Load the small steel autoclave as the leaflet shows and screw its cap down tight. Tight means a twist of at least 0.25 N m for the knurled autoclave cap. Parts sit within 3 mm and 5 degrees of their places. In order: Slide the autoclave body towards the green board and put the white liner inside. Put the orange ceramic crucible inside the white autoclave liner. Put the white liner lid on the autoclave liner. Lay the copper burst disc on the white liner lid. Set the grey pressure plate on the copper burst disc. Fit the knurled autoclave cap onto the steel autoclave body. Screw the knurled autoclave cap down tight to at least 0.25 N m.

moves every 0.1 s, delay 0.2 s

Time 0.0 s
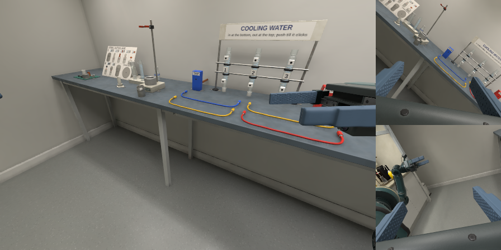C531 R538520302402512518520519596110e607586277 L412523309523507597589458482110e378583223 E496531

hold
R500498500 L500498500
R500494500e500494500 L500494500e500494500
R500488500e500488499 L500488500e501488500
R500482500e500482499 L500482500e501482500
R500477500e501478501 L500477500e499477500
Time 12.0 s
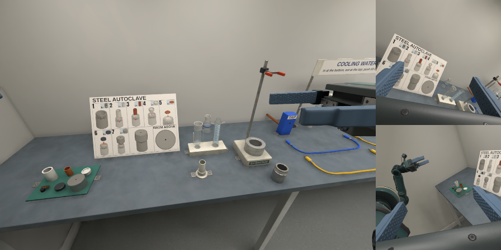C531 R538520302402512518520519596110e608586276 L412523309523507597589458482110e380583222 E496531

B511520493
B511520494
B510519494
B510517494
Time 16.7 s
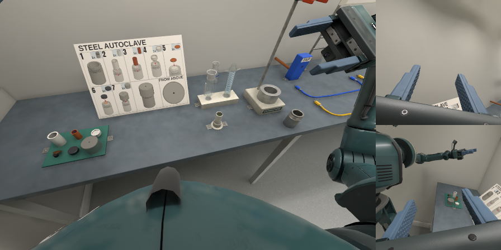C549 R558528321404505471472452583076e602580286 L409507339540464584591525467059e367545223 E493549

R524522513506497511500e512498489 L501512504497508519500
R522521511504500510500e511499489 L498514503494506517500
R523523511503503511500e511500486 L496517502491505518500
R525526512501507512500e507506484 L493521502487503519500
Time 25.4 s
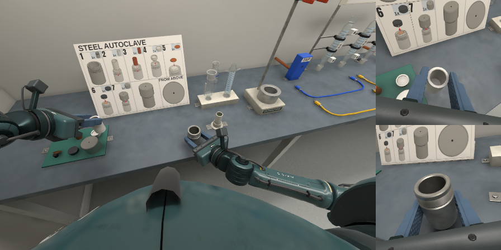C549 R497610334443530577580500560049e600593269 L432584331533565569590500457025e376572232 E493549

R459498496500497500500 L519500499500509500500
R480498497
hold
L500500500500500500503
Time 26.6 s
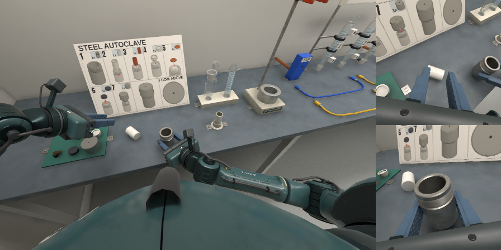C549 R481610333440530574578500563049e586599274 L439584330541565565585500447028e377574236 E493549

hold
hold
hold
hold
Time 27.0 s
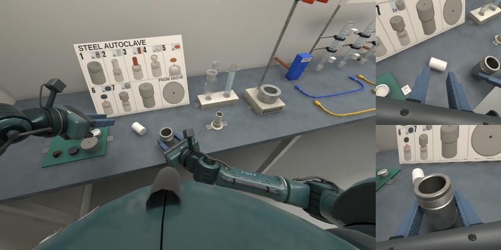C549 R481610333440530574578500563049e586599274 L439584330541565565585500447028e377574236 E493549

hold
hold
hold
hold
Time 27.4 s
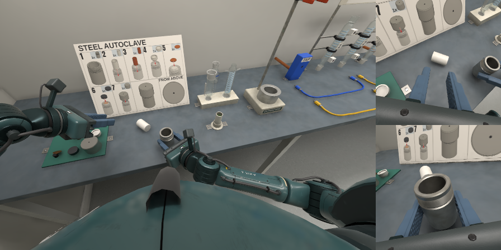C549 R481610333440530574578500563049e586599274 L439584330541565565585500447028e377574236 E493549

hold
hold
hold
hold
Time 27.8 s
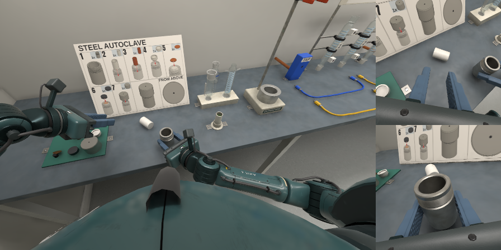C549 R481610333440530574578500563049e586599274 L439584330541565565585500447028e377574236 E493549

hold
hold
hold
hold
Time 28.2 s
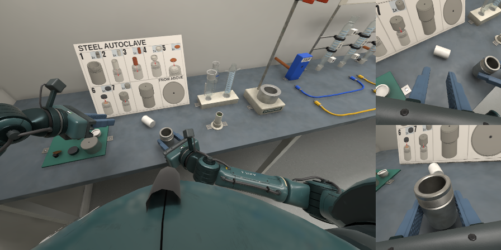C549 R481610333440530574578500563049e586599274 L439584330541565565585500447028e377574236 E493549

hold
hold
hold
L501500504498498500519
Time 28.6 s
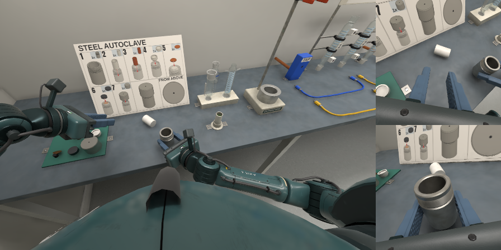C549 R481610333440530574578500563049e586599274 L439584330541565565585500447028e377574236 E493549

L501501509496496499500
L502501515494493498500
L503502520491491497500
L505502524489489497500
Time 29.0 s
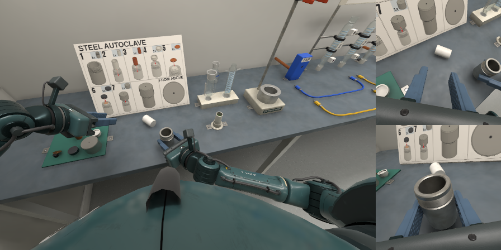C549 R481610333440530574578500563049e586599274 L440584334538567563587496452047e379576242 E493549

L506503525488487497500
L506503524488486497500
L506504523487487496500
L506504521487487496500
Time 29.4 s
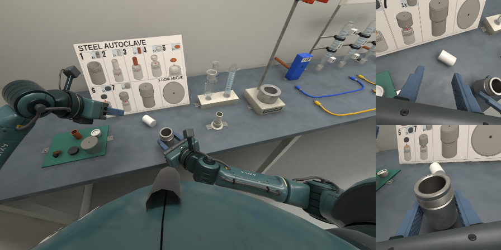C549 R481610333440530574578500563049e586599274 L442586345531577556594484470047e388579259 E493549

L506505519488487497500
L506506517488487497500
L505506515488487497500
L506506513488487497500
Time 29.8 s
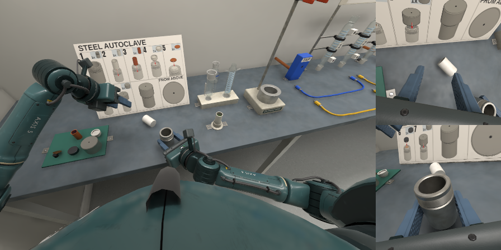C549 R481610333440530574578500563049e586599274 L445588352526584547597477489047e396578272 E493549

L506507512488487496500
L506508511488487496500
L506508510488487497500
L507508508488488497500
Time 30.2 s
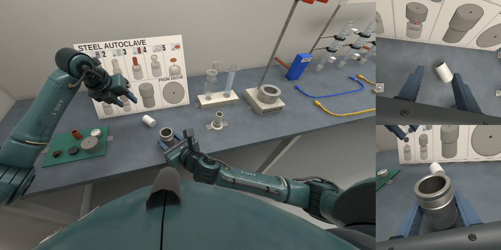C549 R481610333440530574578500563049e586599274 L447591358522591535595472513047e404576281 E493549

L507509506488488497500
L507510504488487497500
L507510503488487496500
L507510502488488496500e509491510
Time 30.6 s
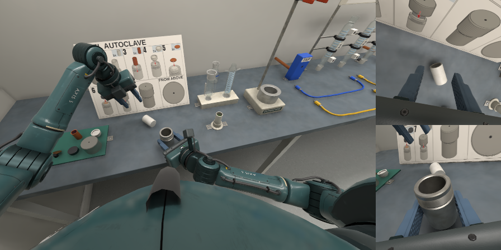C549 R481610333440530574578500563049e586599274 L450595362521595521589472536047e412574288 E493549

L507511500487487497500e508491509
L507512499487487497500
L508512498488487496500
L507511497489488497500
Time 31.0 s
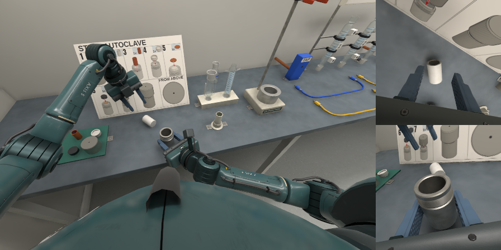C549 R481610333440530574578500563049e586599274 L453600362523597507578477558047e417571292 E493549

L506510495490490497500
L504508496493493498500
L503505497496495499500
hold
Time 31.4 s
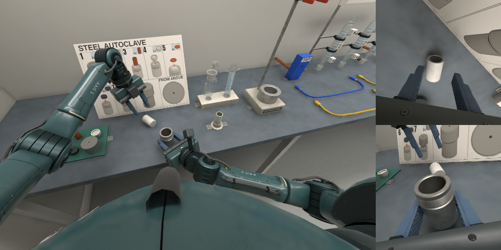C549 R481610333440530574578500563049e586599274 L456605361528596495566485574047e421571293 E493549

L500501499499499500500
L500500500
hold
L500500500
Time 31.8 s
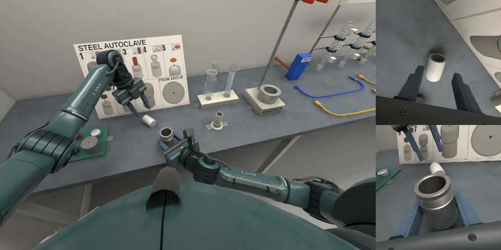C549 R481610333440530574578500563049e586599274 L457605360528596493564486576047e421571294 E493549

L500503499
L500507499500501500500
L499512500
L500515500
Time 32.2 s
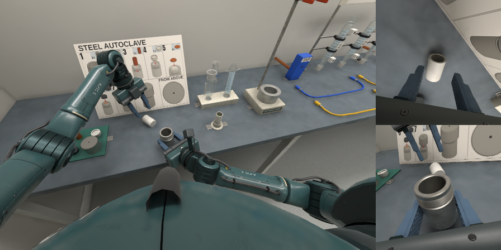C549 R481610333440530574578500563049e586599274 L457607360528596493564486575047e421572293 E493549

L500515500
L501513500
L501512501
L501511501
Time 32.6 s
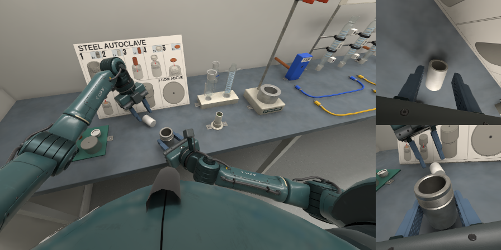C549 R481610333440530574578500563049e586599274 L457612361528596493565486575047e422573292 E493549

L501507500
L501505500
hold
hold
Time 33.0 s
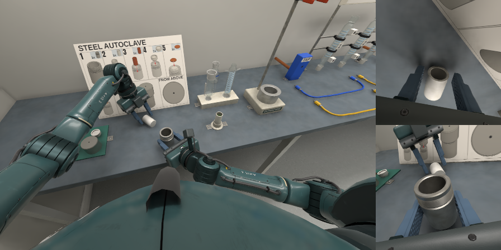C549 R481610333440530574578500563049e586599274 L457616361528596493565486575047e422574292 E493549

L500499500501500500481
hold
L499500500500500500500
L500500500
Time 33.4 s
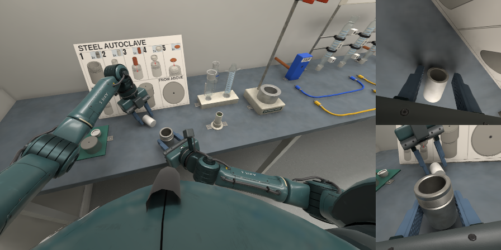C549 R481610333440530574578500563049e586599274 L457617361528596494565486575039e422574292 E493549

L500500500500500500492
hold
hold
R499499499 L500497499
R497499499 L500494499501501500500
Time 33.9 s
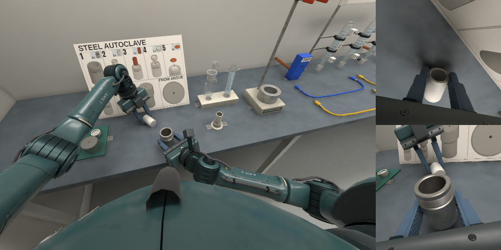C549 R481610333440530574578500563049e586599274 L457617361528596494565486575032e422574292 E493549

R495499499 L500486498504504500500
R493498499500499500500 L500480497509507500500
R490498499 L500474495514510500500
R488498499501499500500 L500472492518513500500e481511484
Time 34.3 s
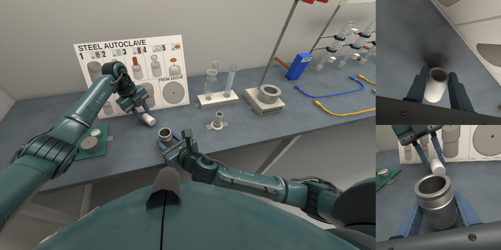C549 R479610332440530574577500563049e585599274 L457611360528596499569481570032e419575291 E493549

R487498498501499500500 L500474491520515501500
R487498498501498501500 L500477491521515501500
R487499499 L500478491521516501500
R486499499500499500500 L500479491520516500500
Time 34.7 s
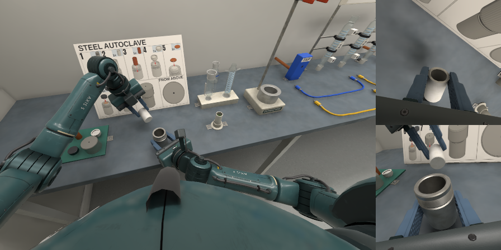C549 R473610332438530573576500565049e580600276 L457600357529593521581464546032e410579283 E493549

R486499498500499500500 L501479491520516500500
R486498498 L501480491521515501500
R486499498501498501500 L501481490521515501500
R486498498 L501483489521516501500
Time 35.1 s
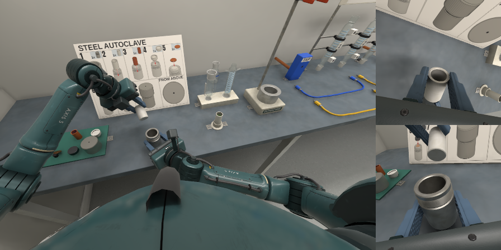C549 R467610332437530572575500566049e575601277 L457591353536584542589456513032e401581274 E493549

R488499499500499500500 L501488488521516501500
R488499499500499500500 L501492487521516500500e485509467
R489499499 L501495486521517500500
R490499498 L502497486521516501500
